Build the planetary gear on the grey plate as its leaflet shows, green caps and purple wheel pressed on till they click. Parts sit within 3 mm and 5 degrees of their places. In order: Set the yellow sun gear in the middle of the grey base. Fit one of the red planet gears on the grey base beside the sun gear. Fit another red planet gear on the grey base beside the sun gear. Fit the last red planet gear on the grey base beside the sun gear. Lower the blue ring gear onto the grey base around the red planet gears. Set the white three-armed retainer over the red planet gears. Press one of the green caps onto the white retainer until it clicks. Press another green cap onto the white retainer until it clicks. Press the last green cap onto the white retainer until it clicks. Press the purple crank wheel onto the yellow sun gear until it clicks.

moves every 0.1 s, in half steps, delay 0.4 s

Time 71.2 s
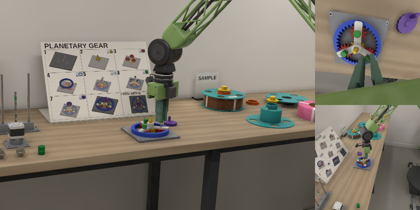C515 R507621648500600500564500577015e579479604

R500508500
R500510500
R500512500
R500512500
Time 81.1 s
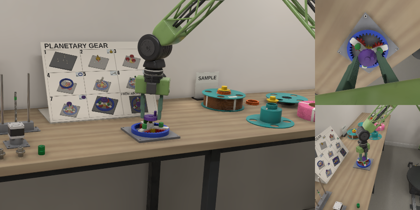C515 R498618649500600500599500489045e575481604

R500524500
R500528500
R500530500
hold
R500530500
hold
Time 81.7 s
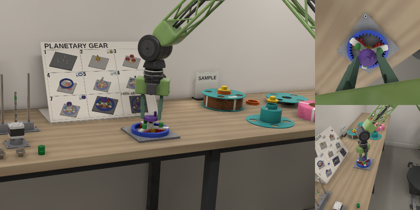C515 R498618649499600500599501489045e575481604

hold
hold
R500518500
R500508500
R500500500
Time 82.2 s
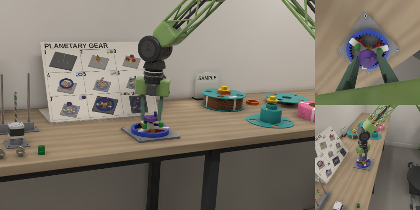C515 R498619649499600500599501489045e575482604

R500494500
R500492500
hold
hold
R500498500
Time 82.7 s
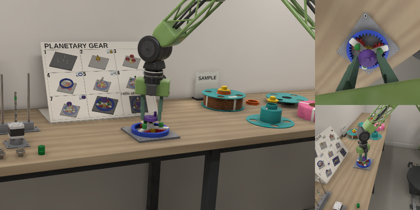C515 R498619649500600500599500489045e575482604

R500502500500500500511
hold
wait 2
R500498500
R500476500
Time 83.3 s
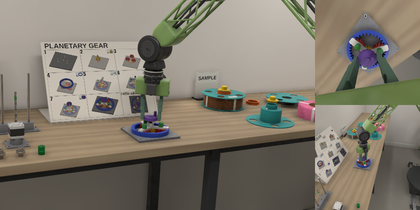C515 R498619649499600500599501489048e575481604

R501448499500500500540
R505422497500500500540
R510408495500500500540
R516400491
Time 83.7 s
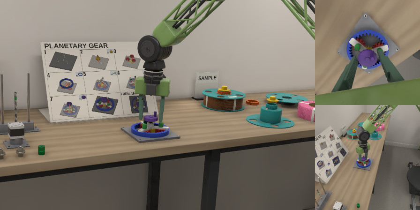C515 R498618649500600500599500489056e575481604

R520404486
R519422488
R515442492
R508470497
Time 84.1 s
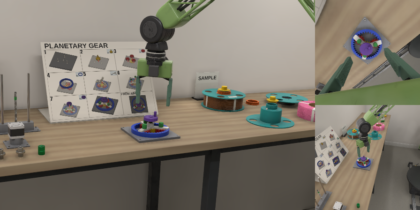C515 R499600648499600500599501489098e581474600

R501490499
hold
hold
hold
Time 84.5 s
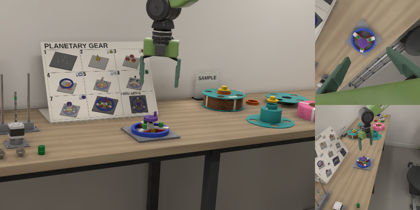C515 R503585646499600500599501489104e590466595

hold
hold
hold
hold
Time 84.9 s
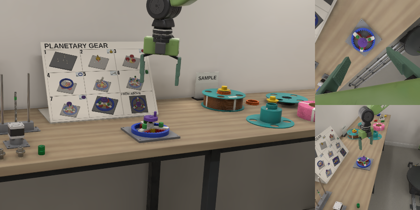C515 R503584645499600500599501489104e591465594

hold
hold
hold
hold
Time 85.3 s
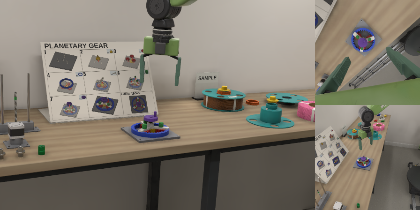C515 R503584645499600500599501489104e591465594

hold
hold
hold
hold
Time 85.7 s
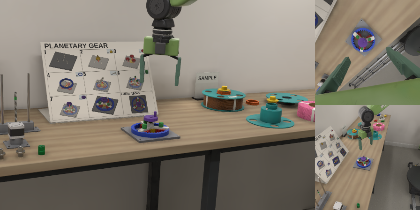C515 R503584645499600500599501489104e591465594

done
